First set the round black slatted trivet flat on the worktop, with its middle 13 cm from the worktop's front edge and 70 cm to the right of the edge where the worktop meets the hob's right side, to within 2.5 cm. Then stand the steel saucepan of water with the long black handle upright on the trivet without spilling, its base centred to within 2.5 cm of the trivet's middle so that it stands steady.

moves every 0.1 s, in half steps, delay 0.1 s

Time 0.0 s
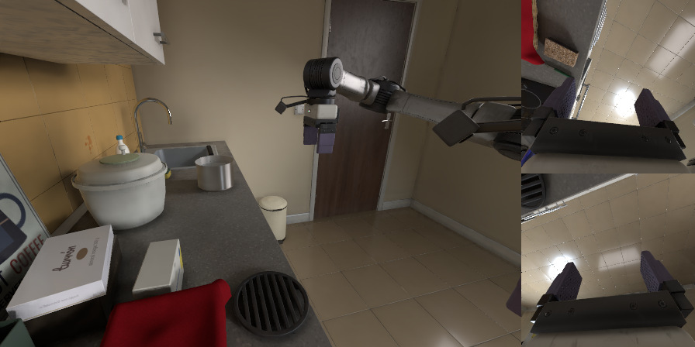C520 R539534407499600498487501599094e601503460 L557531286498600504589500545094e607495219

hold
B500498500
B500492500
B500485500
B501477500
B501469500
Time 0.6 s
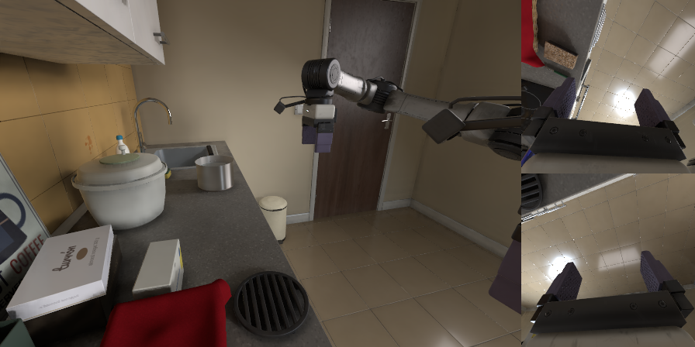C520 R538534411499600498487501599094e600503463 L556531290498600504589500545094e606495222

B501461500
B501455500
B501450500
B502445500
B502440500
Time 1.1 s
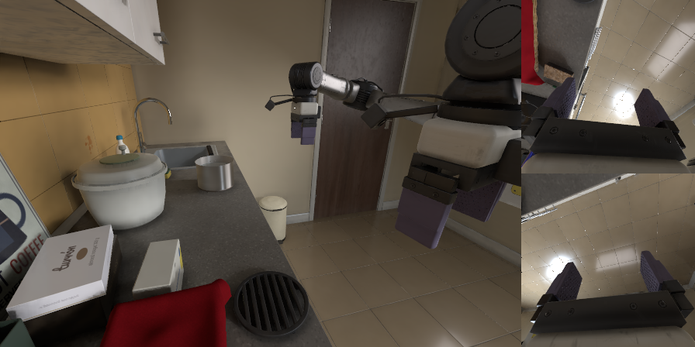C520 R533534431499600498487501599094e595503484 L551531310498600504589500545094e601495243

B501436500
B501433500
B502431500
B502429500
B502428500
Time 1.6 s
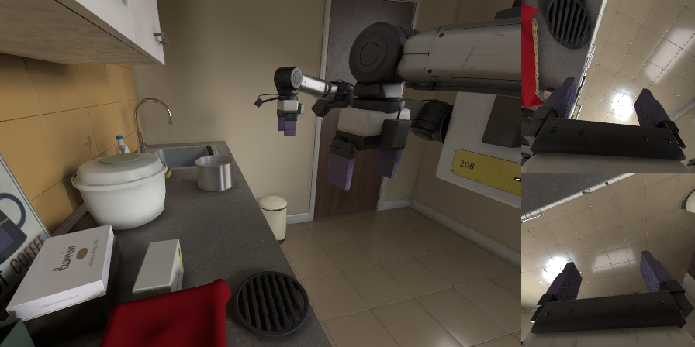C520 R523534469499600498487501599094e586503518 L542531348498600504589500545094e592495277

B502429499
B501431499
B501433500
B502436500
B502439500
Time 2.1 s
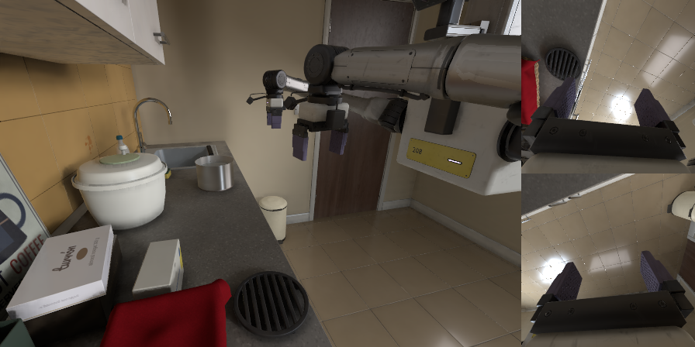C520 R515534506499600498487501599094e577503555 L533531385498600504589500545094e583495314

B502444500
B501449500
B501455500
B501461500
B501468500
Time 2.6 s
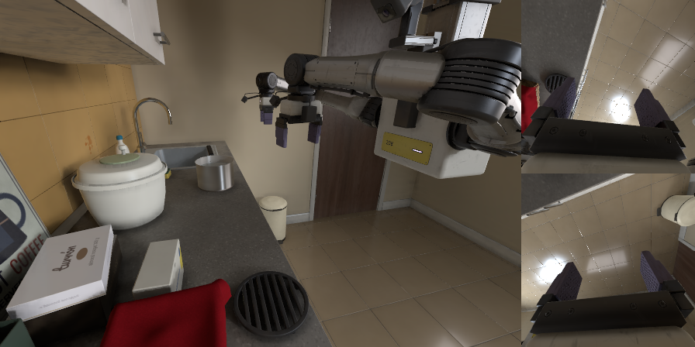C520 R508534534499600498487501599094e570503584 L526531413498600504589500545094e576495343

B501475500
B500483500
B500491500
hold
hold
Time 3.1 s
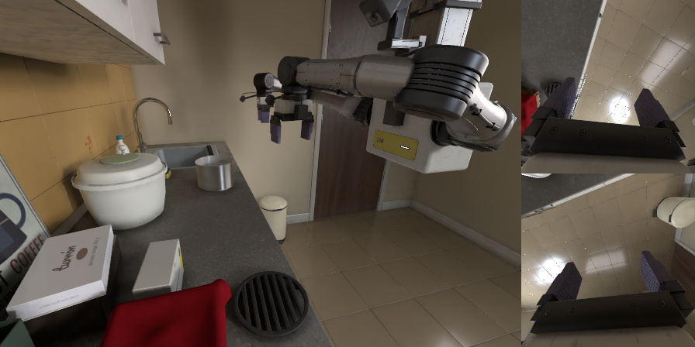C520 R505534544499600498487501599094e567503596 L523531423498600504589500545094e573495355

hold
hold
hold
hold
hold
L497504492500496500500
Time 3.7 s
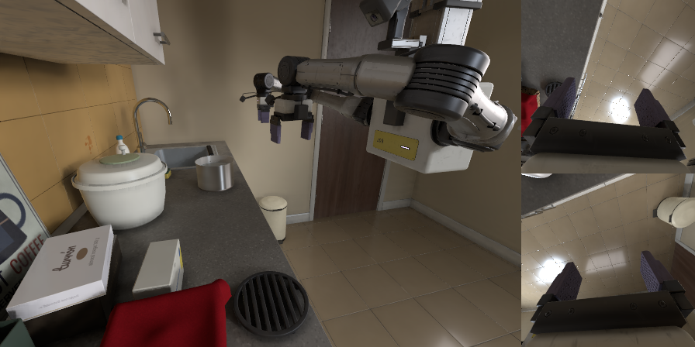C520 R505534543499600498487501599094e567503596 L523531422498600504589500545094e573495355

L494508480501490502495
L489514462502482503500
L486520447502474506491
L482524435503470508500
L482526430503466508491
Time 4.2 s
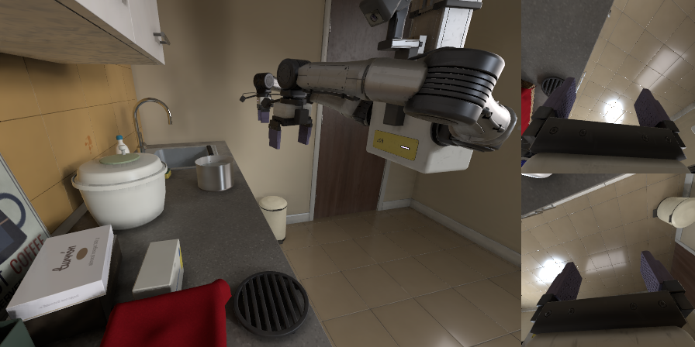C520 R505534543499600498487501599094e567503596 L521534415495600505583502556090e576497350

L479528427503464508500
L479526427503466508496
L479526427503466508500
L481528429504466509495
L481530429503464508500
